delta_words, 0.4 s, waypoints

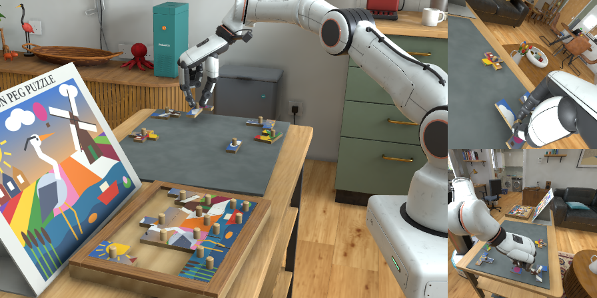R -62 478 1589, -1 100 0, -99 -1 -17, 0, tips 21 52 177, 23 81 179, 9 62 96, -14 59 86, -31 57 77. Base. Camera 1301, 1 37 93, 100 -3 0

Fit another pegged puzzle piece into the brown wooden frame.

R up 8 tipaway 0t501506499i501494498m500499500r500501499l501500500
